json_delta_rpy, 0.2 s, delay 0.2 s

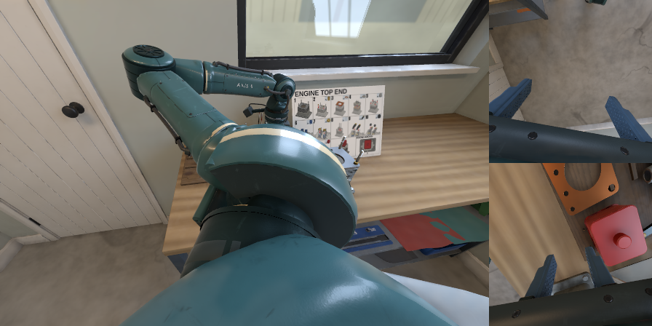R 63 -551 122, 4 3 -100, 19 -98 -2, 44. L 488 53 224, 0 0 -100, 0 100 0, 110. Base. Head -77 40. Camera 48 -83 456, 17 -75 -64, -98 -22 0

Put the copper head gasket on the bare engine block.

{"right": {"position": {"x": 30.9, "y": -1.2, "z": -11.0}, "rotation": {"roll": 0.0, "pitch": 0.5, "yaw": -13.6}}}
